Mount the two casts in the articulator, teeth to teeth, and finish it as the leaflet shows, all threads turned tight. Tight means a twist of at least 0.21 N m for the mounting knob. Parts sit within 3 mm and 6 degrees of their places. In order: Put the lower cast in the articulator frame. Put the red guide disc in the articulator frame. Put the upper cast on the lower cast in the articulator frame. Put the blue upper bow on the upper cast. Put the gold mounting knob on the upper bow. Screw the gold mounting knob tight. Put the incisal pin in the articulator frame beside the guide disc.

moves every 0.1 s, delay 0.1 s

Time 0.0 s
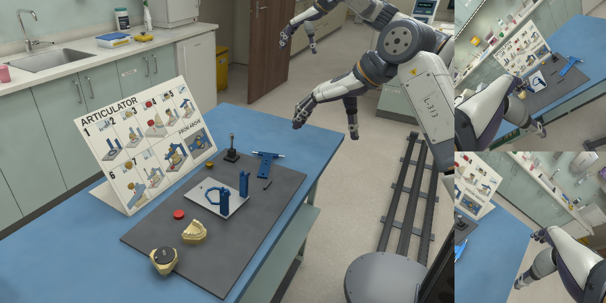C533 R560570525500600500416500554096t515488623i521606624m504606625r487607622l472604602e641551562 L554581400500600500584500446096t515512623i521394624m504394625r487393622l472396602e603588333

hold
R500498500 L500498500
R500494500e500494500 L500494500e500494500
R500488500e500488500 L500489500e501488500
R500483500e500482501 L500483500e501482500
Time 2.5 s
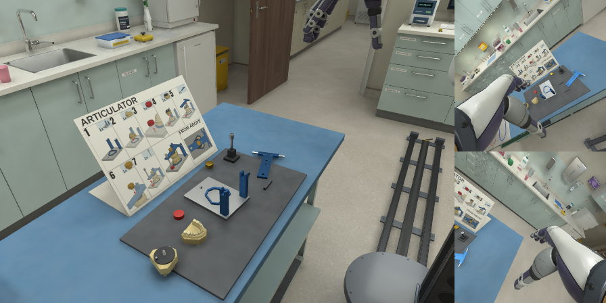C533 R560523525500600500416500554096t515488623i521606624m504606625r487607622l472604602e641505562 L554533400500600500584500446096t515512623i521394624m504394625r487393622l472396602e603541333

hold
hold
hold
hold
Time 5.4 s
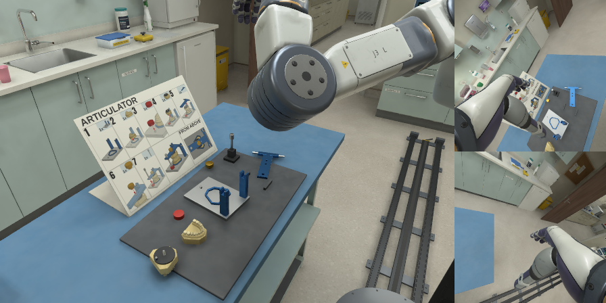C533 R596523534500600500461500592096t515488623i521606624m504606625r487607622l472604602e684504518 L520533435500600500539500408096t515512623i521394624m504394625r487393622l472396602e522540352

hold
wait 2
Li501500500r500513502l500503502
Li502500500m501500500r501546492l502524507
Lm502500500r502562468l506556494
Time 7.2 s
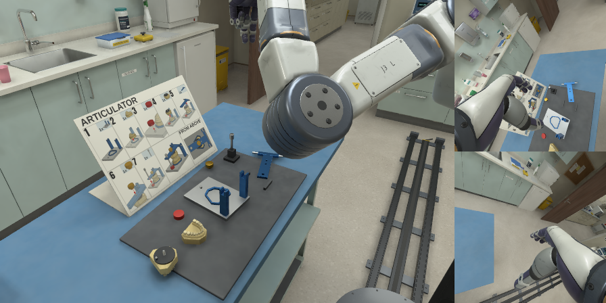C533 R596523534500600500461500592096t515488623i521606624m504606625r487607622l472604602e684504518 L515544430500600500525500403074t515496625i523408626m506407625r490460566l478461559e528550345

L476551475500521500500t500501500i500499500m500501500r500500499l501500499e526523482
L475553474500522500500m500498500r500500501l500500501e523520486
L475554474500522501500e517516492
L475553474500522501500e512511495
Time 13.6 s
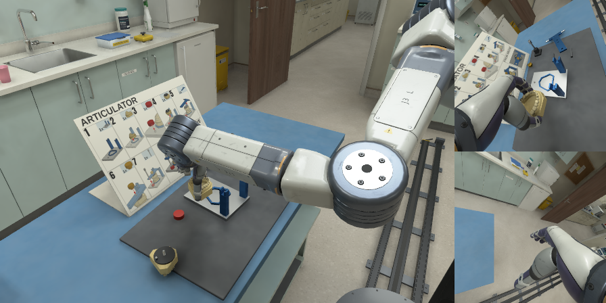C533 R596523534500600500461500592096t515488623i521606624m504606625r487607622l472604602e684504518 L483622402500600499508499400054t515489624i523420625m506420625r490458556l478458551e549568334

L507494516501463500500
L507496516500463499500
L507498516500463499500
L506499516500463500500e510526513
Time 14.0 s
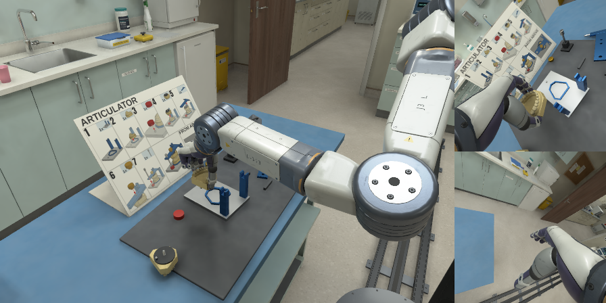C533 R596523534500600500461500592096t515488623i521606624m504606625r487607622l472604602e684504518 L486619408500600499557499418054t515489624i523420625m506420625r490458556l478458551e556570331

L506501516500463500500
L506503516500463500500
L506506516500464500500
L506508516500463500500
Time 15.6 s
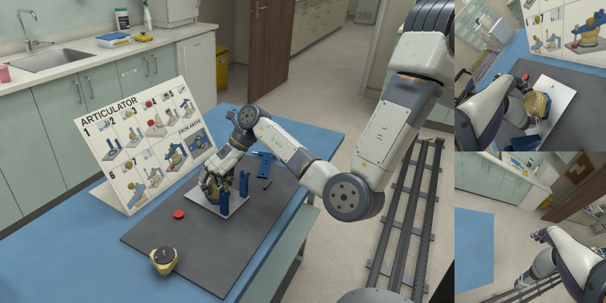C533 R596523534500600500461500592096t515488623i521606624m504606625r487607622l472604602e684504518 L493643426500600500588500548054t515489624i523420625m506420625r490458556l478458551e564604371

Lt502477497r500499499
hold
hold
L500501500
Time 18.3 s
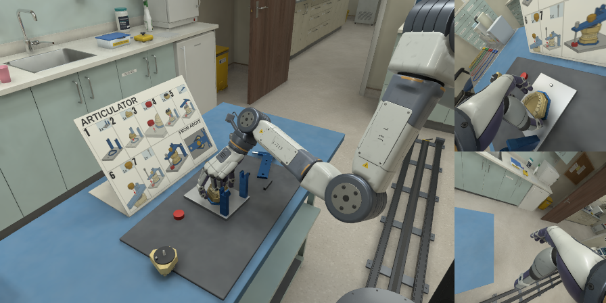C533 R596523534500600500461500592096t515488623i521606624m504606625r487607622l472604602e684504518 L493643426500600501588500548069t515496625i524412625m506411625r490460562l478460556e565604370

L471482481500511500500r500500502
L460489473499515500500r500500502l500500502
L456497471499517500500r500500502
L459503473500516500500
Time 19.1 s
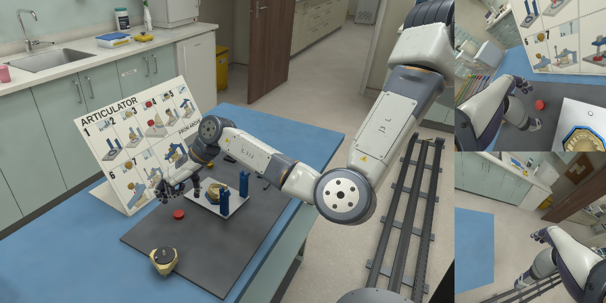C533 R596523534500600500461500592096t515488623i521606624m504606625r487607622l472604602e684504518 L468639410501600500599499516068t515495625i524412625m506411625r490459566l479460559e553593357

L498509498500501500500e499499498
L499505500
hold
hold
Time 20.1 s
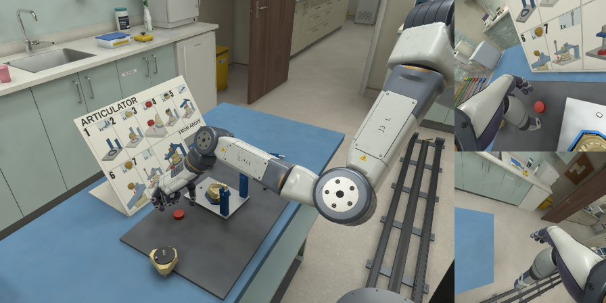C533 R596523534500600500461500592096t515488623i521606624m504606625r487607622l472604602e684504518 L466644408500600500599500514058t515490625i524418625m506417625r490459566l479461559e553592356

L500513500t500497500m500505500
L500512499t500498500i500502500
L501510500t500497500
L501508500t500496499i500503499m500503499
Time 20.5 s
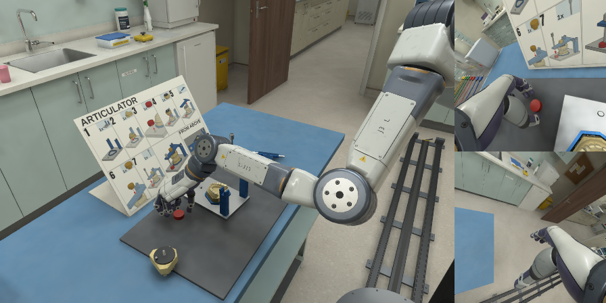C533 R596523534500600500461500592096t515488623i521606624m504606625r487607622l472604602e684504518 L466649408500600500599500514044t515484625i524425625m506425625r490459566l479461559e554594358

L500506500t500498500i500501500m501500500
L499503500
Lm500499500
L500500500i500499500
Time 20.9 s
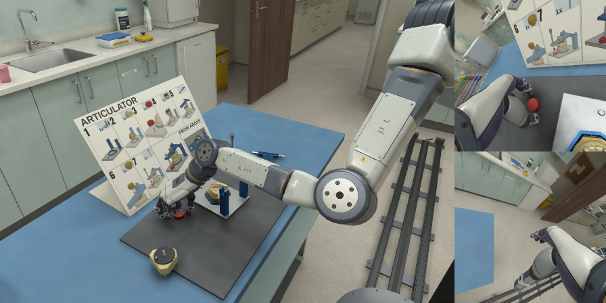C533 R596523534500600500461500592096t515488623i521606624m504606625r487607622l472604602e684504518 L466651408500600500599500514041t515481625i524426625m507425625r490459566l479461559e554594358

hold
Lt500493500i500506500m500505501
Lt500497499i500501500m500500501
Lt500490498i499504499m500503499r500500499l500500499
Lt500495500i500505500m500506500r500500501l500500501
Lt500497500i500504500m500505500
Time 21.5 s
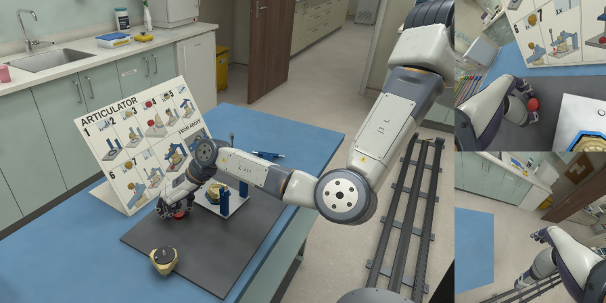C533 R596523534500600500461500592096t515488623i521606624m504606625r487607622l472604602e684504518 L466651408500600500599500514034t515477624i524428625m506427625r490459566l479461559e554594358

Lt500499501i500503501m500504501l500500501
Lt500501500i500501500m500501500
Lt501492498i500504499m500504498r500500498l500499498
Lt501484496i499508498m500508497r500500497l501500497
Lt502479493i499509497m500510496l501499497
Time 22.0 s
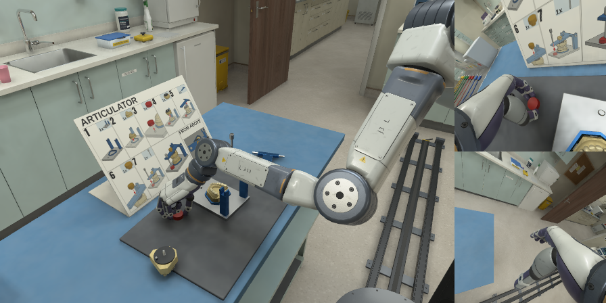C533 R596523534500600500461500592096t515488623i521606624m504606625r487607622l472604602e684504518 L466651408500600500599500514026t515473624i524433625m506433625r490459566l478461560e554594358

Lt502481494r500500497l501499497
Lt502481494i499510497m499510497r500500497
Ll500500498
Lr499500497l500500498
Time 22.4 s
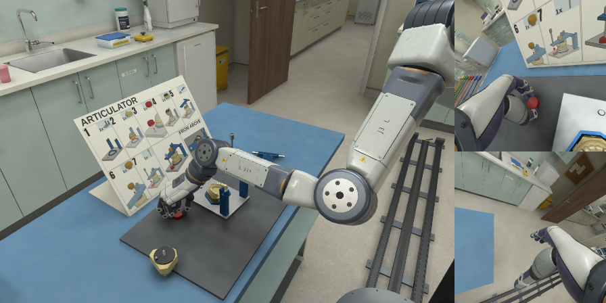C533 R596523534500600500461500592096t515488623i521606624m504606625r487607622l472604602e684504518 L466651408500600500599500514022t516471624i524433625m506433625r491459562l479460556e554594358

Ll500500498
L500499500
L501492501r500499497l500499498
L502484503
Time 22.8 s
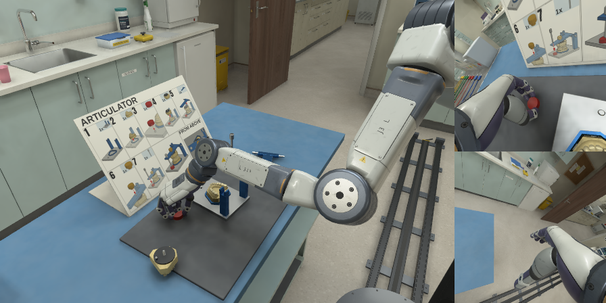C533 R596523534500600500461500592096t515488623i521606624m504606625r487607622l472604602e684504518 L466651408500600500599500514022t515471624i524433625m506434625r490460560l479460554e554594358

L505481511500501500500
L509484519500502500500t501481494r500499498l500499498
L514487530500503500500
L518490538500503500500e497504513
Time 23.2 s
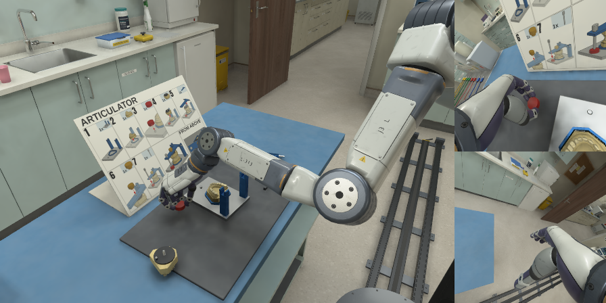C533 R596523534500600500461500592096t515488623i521606624m504606625r487607622l472604602e684504518 L468644412500600500599500512022t515471624i524433625m506434625r490459557l478459552e554594358

L519494540500503500500
L517497537500503500500
L515501531500503500500
L511504523
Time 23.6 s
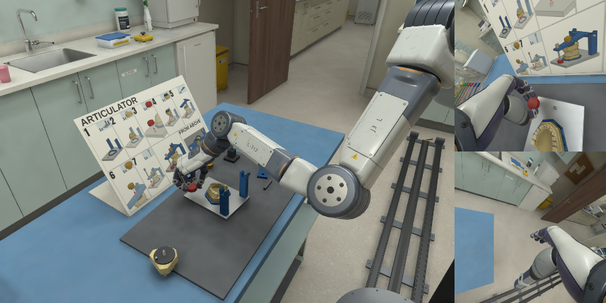C533 R596523534500600500461500592096t515488623i521606624m504606625r487607622l472604602e684504518 L475642428500600500600500508022t515471624i524433625m506434625r490458556l478458550e553596365

L508507514
L504507509500501500500
L502505504
L501503502
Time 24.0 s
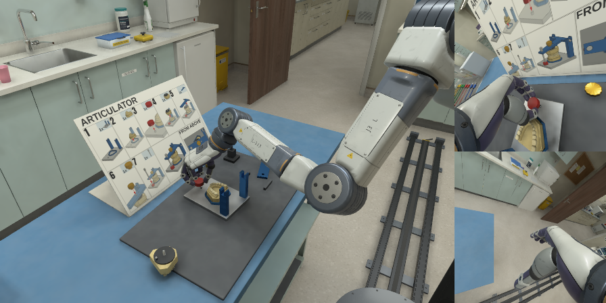C533 R596523534500600500461500592096t515488623i521606624m504606625r487607622l472604602e684504518 L479644435500600500600500506022t515471624i524433625m506434625r490458556l478458550e554599369

L501502501
hold
hold
hold
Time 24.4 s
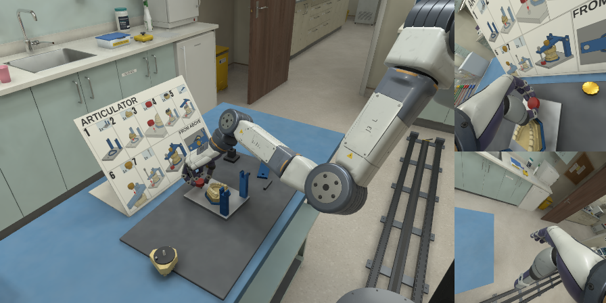C533 R596523534500600500461500592096t515488623i521606624m504606625r487607622l472604602e684504518 L479645436500600500600500506022t515471624i524433625m506434625r490458556l478458550e554599370

L501501500
L502503500501500499500
L502504500
L502505500
L501505500
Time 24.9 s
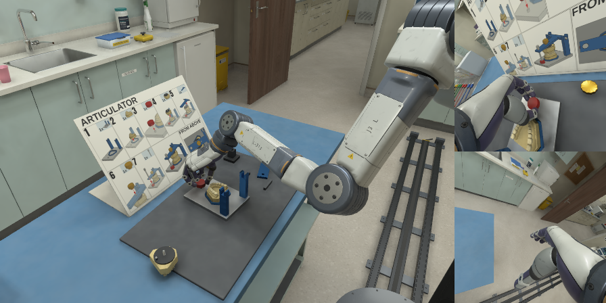C533 R596523534500600500461500592096t515488623i521606624m504606625r487607622l472604602e684504518 L480646436500600501600499506022t515471624i524433625m506434625r490458556l478458550e554599370

L501505500
L500505500
L500505500
hold
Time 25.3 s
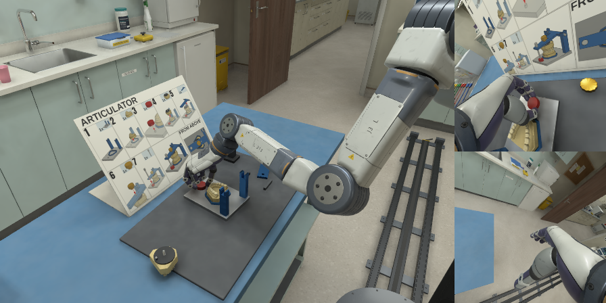C533 R596523534500600500461500592096t515488623i521606624m504606625r487607622l472604602e684504518 L480648436501600501600499506022t515471624i524433625m506434625r490458556l478458550e555600370

L500501500
hold
Lt502481494i498511497r500499500
hold
Lt501490498i499505499m500505498
L500500500t500499500i501500500m500501500r500501500
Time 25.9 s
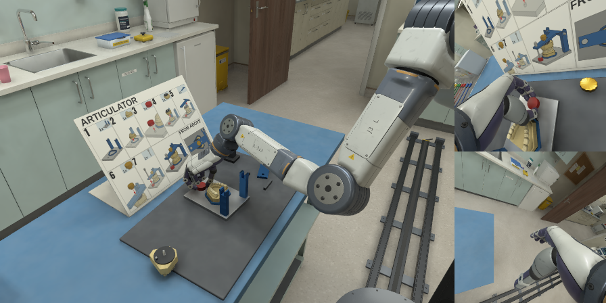C533 R596523534500600500461500592096t515488623i521606624m504606625r487607622l472604602e684504518 L480648436500600501600500506022t515471624i524434625m506434625r490457556l478458550e555600370

Lt500502500i500498500m500498500
Lt500504500i500496500m500496500
Lt500507500i500493500m500493500r500501502l500501501
Lt500507500i500493500m500493500r500501506l501502505
Li499497500m500496500r500500505l500502504
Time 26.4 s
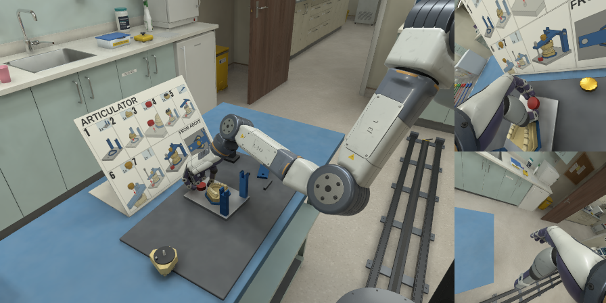C533 R596523534500600500461500592096t515488623i521606624m504606625r487607622l472604602e684504518 L480648436501600501600499506034t515477624i524428625m506428625r490459557l478459551e555600370

Li499500500r500501503l501502504
L500494500t500511500i500490500m501490500r500500502l500501504
L500485500t500517500i500484500m501484500r500500502
L499478496500502500500r500500502l500499503
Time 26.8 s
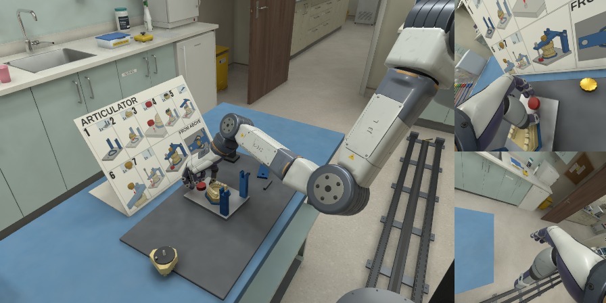C533 R596523534500600500461500592096t515488623i521606624m504606625r487607622l472604602e684504518 L480647436500600501600499506049t515485624i524421625m506421626r490460562l478461557e555600370

L497476489500506500500r500500502l501500502e492488481
L494477477500513500500t500503500r500500502
L491478463500520500500r500500502
L489481451500527500500r500500502
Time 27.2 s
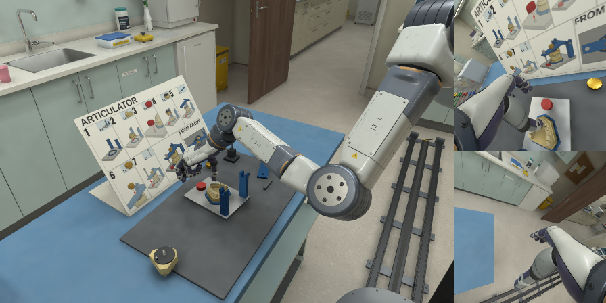C533 R596523534500600500461500592096t515488623i521606624m504606625r487607622l472604602e684504518 L479637429500600500600500492072t515497624i524410625m507410625r490460564l479461559e552595362

L487484442500532500500
L486487440500533500500
L486491443500531500500
L487494448501529500500e499459471
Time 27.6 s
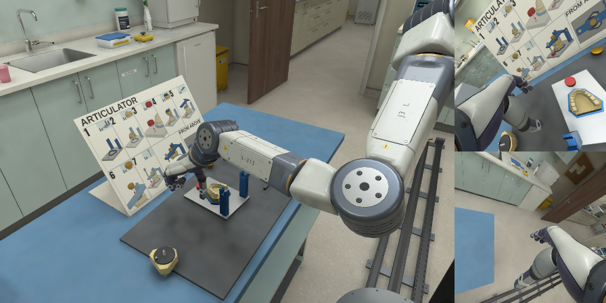C533 R596523534500600500461500592096t515488623i521606624m504606625r487607622l472604602e684504518 L473631406501600500586499450072t515497624i524410625m507410625r490460566l479461559e553577338

L487497450500528500500e499473483
L488499452500527500500e500490494
L488501453500526500500e499508505
L489503455501526500500e494512511
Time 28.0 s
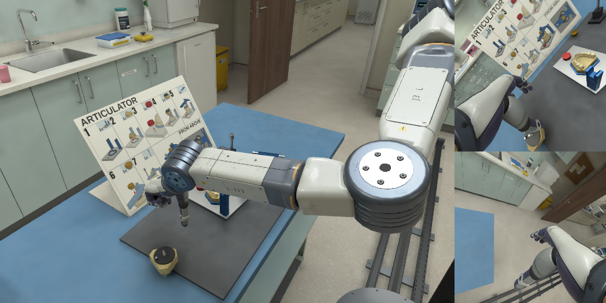C533 R596523534500600500461500592096t515488623i521606624m504606625r487607622l472604602e684504518 L468630385501600499560499420072t515497624i524410625m507410625r490460566l479461559e552565330

L491506461501524500500
L493507469500519501500
L495508479499513501500
L497510486499508500500
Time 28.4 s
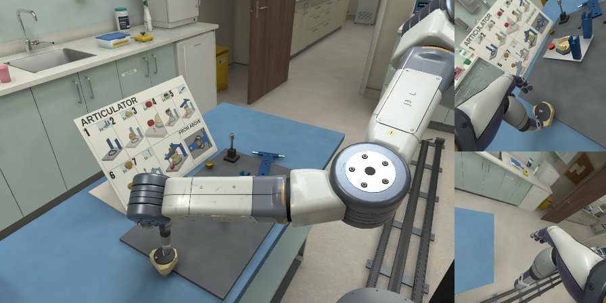C533 R596523534500600500461500592096t515488623i521606624m504606625r487607622l472604602e684504518 L464632370500600501533501406072t515497624i524410625m507410625r490460566l479461559e548568335

L499508493500505500500
L500505496
L499502498499501500500
L499501499
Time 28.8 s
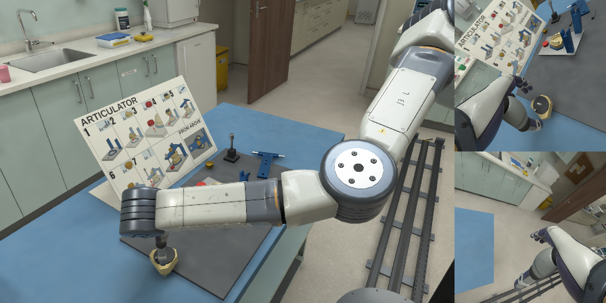C533 R596523534500600500461500592096t515488623i521606624m504606625r487607622l472604602e684504518 L464635367500600501527501404072t515497624i524410625m507410625r490460566l479461559e546569337

hold
hold
L500506500
L500511500
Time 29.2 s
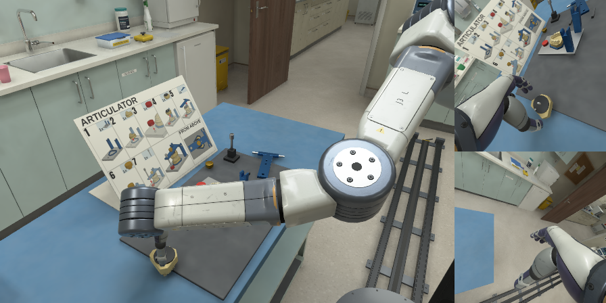C533 R596523534500600500461500592096t515488623i521606624m504606625r487607622l472604602e684504518 L463635367500600500527500404072t515497624i524410625m507410625r490460566l479461559e545569338

L500514500
L500514500
L500516500
L500515500
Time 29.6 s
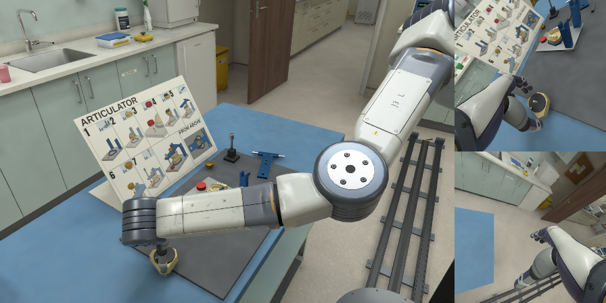C533 R596523534500600500461500592096t515488623i521606624m504606625r487607622l472604602e684504518 L463641367500600500527500404072t515497624i524410625m507410625r490460566l479461559e544571340

L500513500
L500510500
L500508500
L500507500
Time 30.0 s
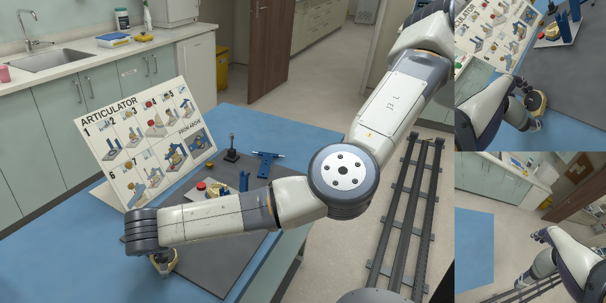C533 R596523534500600500461500592096t515488623i521606624m504606625r487607622l472604602e684504518 L463646367500600500527500404072t515497624i524410625m507410625r490460566l479461559e543573343

hold
hold
hold
Lt500488500i500506500m500512500
hold
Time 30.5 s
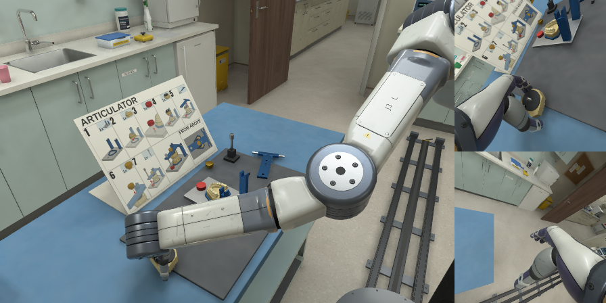C533 R596523534500600500461500592096t515488623i521606624m504606625r487607622l472604602e684504518 L463648367500600500527500404072t515497624i524410625m507410625r490460566l479461559e543574344

Lt500495500i500506500m500506500
Li500506500m500499500
Li500505500
Lt501492500i500503500m500505499r500500499
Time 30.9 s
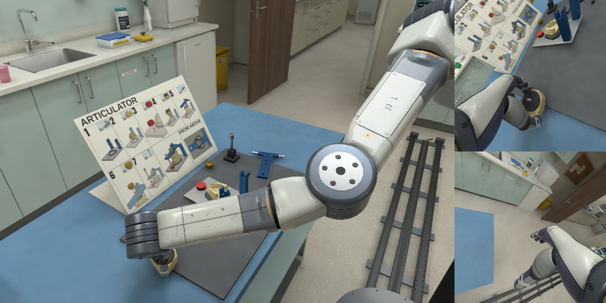C533 R596523534500600500461500592096t515488623i521606624m504606625r487607622l472604602e684504518 L463647367500600500527500404059t515490624i524417625m507416626r490460566l479461559e543574344

Lt501483499i499506500m499509498r500500497l500500498
Lt502476497i499509500m499512498
Lr500500497l501500497
Lt501477497i499511499m500512498r500500497
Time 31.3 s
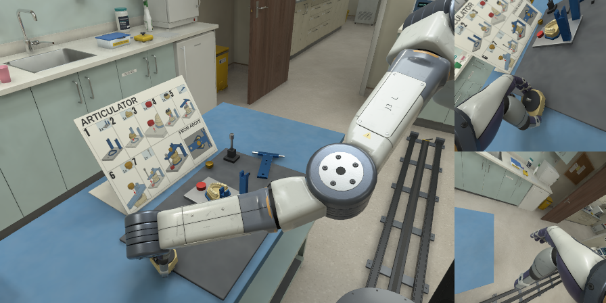C533 R596523534500600500461500592096t515488623i521606624m504606625r487607622l472604602e684504518 L463647366500600500527500404055t515488624i523418625m506418625r491460563l479461558e543574344

Li499512499l501499497
Lr499500497
Lr499500497l500500498
L500495501l500500498
L500487501500499500500r500499497l500500498
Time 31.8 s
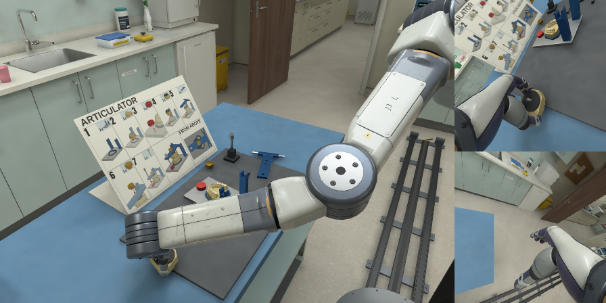C533 R596523534500600500461500592096t515488623i521606624m504606625r487607622l472604602e684504518 L463647367500600500527500404055t515488625i523418626m506419625r490460560l479460554e543574344

L502479504500496500500
L506474510500491500500
L510472518500484500500r500499499l500499499e523490474
L514471526500477500500e527490473
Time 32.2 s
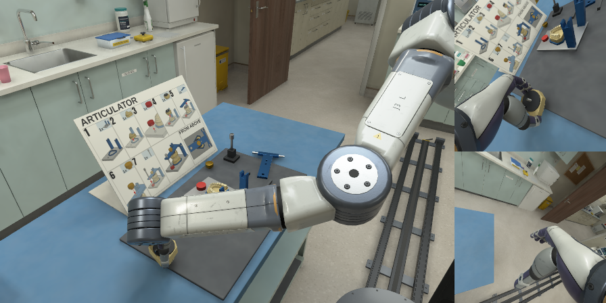C533 R596523534500600500461500592096t515488623i521606624m504606625r487607622l472604602e684504518 L464640369500600500533500406055t515488625i523418626m506419625r490459557l479460552e547572338

L518472533500472500500e531501480
L519474538501469500500i500511499r500499499l500499499e531517493
L519476540501467500500e529531507
L519479541501466500500e522534516
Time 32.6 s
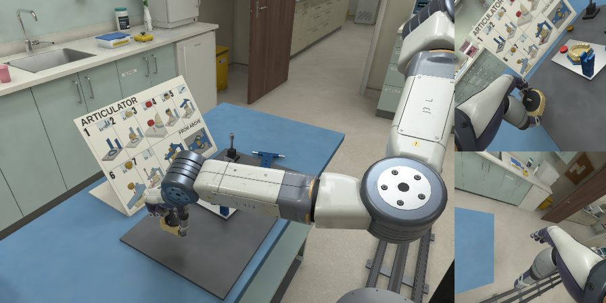C533 R596523534500600500461500592096t515488623i521606624m504606625r487607622l472604602e684504518 L471629381500600499566499425054t515488625i523418626m506419625r490458556l478459551e559572330

L519482541501465500500e512531521
L520484542500464500500e504530526
L520487541500464500500
L519491540500464500500
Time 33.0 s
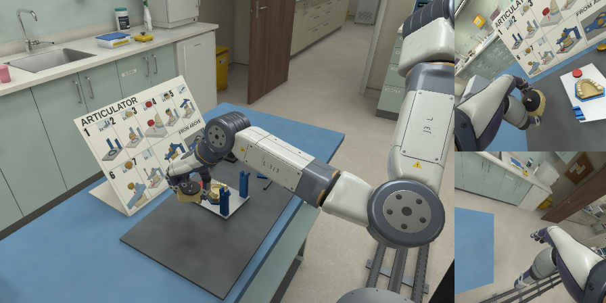C533 R596523534500600500461500592096t515488623i521606624m504606625r487607622l472604602e684504518 L480621398500600500594500466054t515488625i524418626m507418625r490458556l478458551e566586338

L519495540500465499500
L519500540500465499500
L518507538499467499500
L516516533499472499500
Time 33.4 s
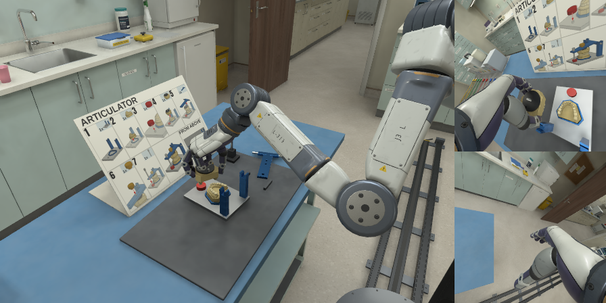C533 R596523534500600500461500592096t515488623i521606624m504606625r487607622l472604602e684504518 L488619415500600501599500517054t515488625i524418626m507418625r490458556l478458551e562598357

L513522526499479499500
L508524515499487500500
L504522507499494500500e504504508
L502518502500498499500
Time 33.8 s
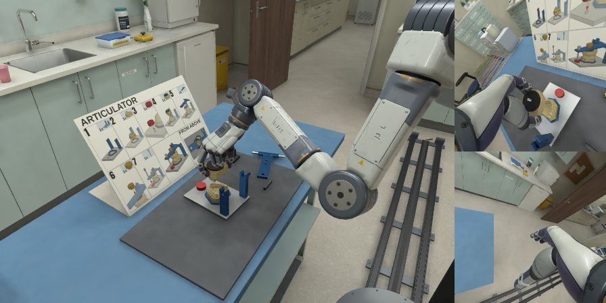C533 R596523534500600500461500592096t515488623i521606624m504606625r487607622l472604602e684504518 L493626426500600500588500547054t515488625i524418626m507418625r490458556l478458551e562604373

L500512500
L500507499
L500503500
hold
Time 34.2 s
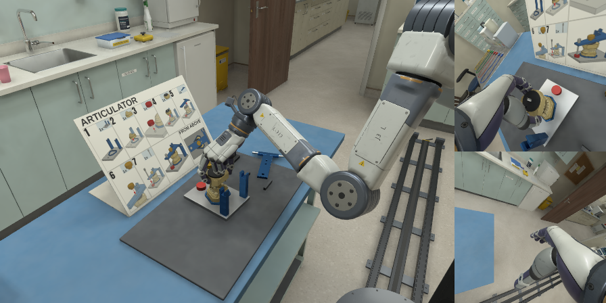C533 R596523534500600500461500592096t515488623i521606624m504606625r487607622l472604602e684504518 L493632426500600500587500549054t515488625i524418626m507418625r490458556l478458551e563605374

hold
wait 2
L500501500
L500503500501500500500
L500504500
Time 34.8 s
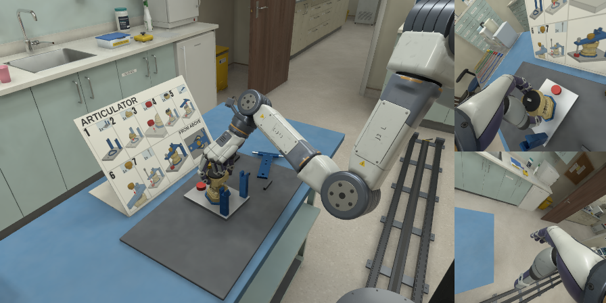C533 R596523534500600500461500592096t515488623i521606624m504606625r487607622l472604602e684504518 L493633426500600500587500548054t515488625i524418626m507418625r490458556l478458551e564605374

L500504500
L500504500
L500504500
L500504500
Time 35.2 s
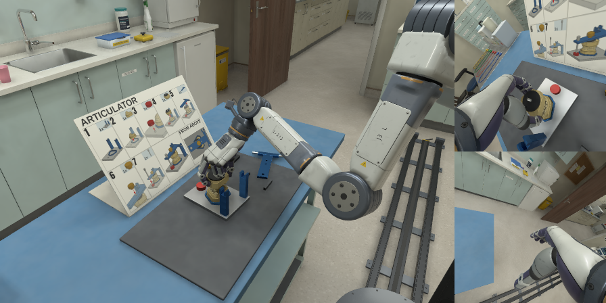C533 R596523534500600500461500592096t515488623i521606624m504606625r487607622l472604602e684504518 L493635426501600501587499548054t515488625i524418626m507418625r490458556l478458551e564605374

L500503501
L500502501
hold
hold
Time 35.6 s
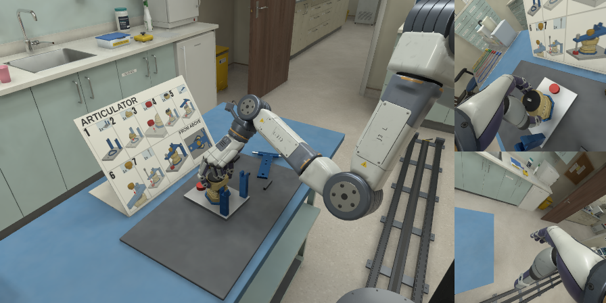C533 R596523534500600500461500592096t515488623i521606624m504606625r487607622l472604602e684504518 L493636427501600501587499548054t514488625i524418626m507418625r490458556l478458551e565605374

Lt501487499i499506500m500506499
L500500500t500499500i500501500m500501500
Lt500502500i500498500m500498500
Lt500504500i500496500m500496500
Lt500506500i500493500m500493500r500501502l500501501
Lt501506500i500495500m500495500r500501504l500501504
L500498500t501503500r500502507l500501503
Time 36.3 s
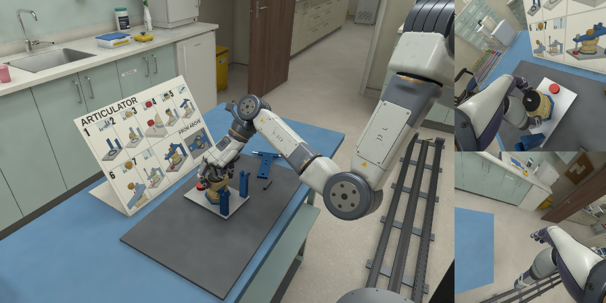C533 R596523534500600500461500592096t515488623i521606624m504606625r487607622l472604602e684504518 L493636427501600501587499548063t514492625i524414626m507414626r490458556l478459551e565605374

L500492500r500501506l501501505
L500485500
L500481500i500501500r500500503l500500503
L500480500l500500502
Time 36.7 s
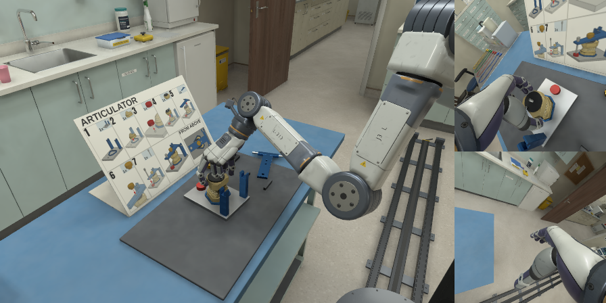C533 R596523534500600500461500592096t515488623i521606624m504606625r487607622l472604602e684504518 L493633427500600501587499549069t515495625i524411626m507411626r490460563l479460556e564605374

L500480500r500500502l500500502
L500481500
L500487500
Ll500501501e496498499
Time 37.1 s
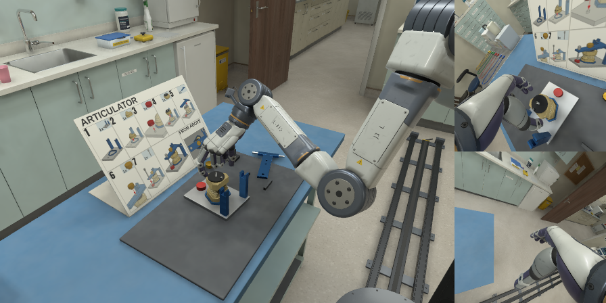C533 R596523534500600500461500592096t515488623i521606624m504606625r487607622l472604602e684504518 L493625427500600501587499548069t515495625i524412626m507411626r490460565l478460559e562604375

hold
hold
hold
Lt500501500i499497500m499506499l501500500
Lt500507500i496491500m498522490
